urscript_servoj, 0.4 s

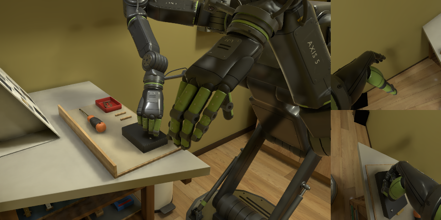R joints 101 44 -127 120 -130 31 -131, 419 -97 33, 0 0 -100, 65 76 0, 0, tips 18 37 106, 19 55 108, 6 43 71, -10 40 63, -21 39 57. L joints 63 23 -18 99 31 -115 22, 558 226 265, 0 0 -100, -100 0 0, 96, tips 15 12 123, 21 -106 124, 4 -106 125, -13 -107 122, -28 -104 102. Torso joints 402. Base. Camera 833 482 470, -55 -71 -44, -80 60 2
servoj([1.7640, 0.7687, -2.2165, 2.0987, -2.2748, 0.5331, -2.2780]) # right
rq_move(255) # right
set_thumb([0.018, 0.037, 0.106]) # right
set_index([0.019, 0.055, 0.108]) # right
set_middle([0.006, 0.043, 0.071]) # right
set_ring([-0.010, 0.040, 0.063]) # right
set_little([-0.021, 0.039, 0.057]) # right
servoj([1.0940, 0.3944, -0.3229, 1.7203, 0.5392, -2.0061, 0.3923]) # left
rq_move(0) # left
set_thumb([0.015, 0.012, 0.123]) # left
set_index([0.021, -0.106, 0.124]) # left
set_middle([0.004, -0.106, 0.125]) # left
set_ring([-0.013, -0.107, 0.122]) # left
set_little([-0.028, -0.104, 0.102]) # left
set_torso([0.402])
set_base([0.000, 0.000, 0.0000])

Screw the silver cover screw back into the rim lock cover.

servoj([1.6332, 0.7952, -2.0687, 2.1680, -2.4484, 0.8059, -1.9634]) # right
set_thumb([0.018, 0.042, 0.103]) # right
set_index([0.020, 0.048, 0.105]) # right
set_middle([0.006, 0.043, 0.069]) # right
set_ring([-0.010, 0.041, 0.060]) # right
set_little([-0.021, 0.040, 0.055]) # right
servoj([1.0950, 0.3939, -0.3234, 1.7196, 0.5389, -2.0063, 0.3926]) # left
set_base([0.000, 0.000, -0.0001])
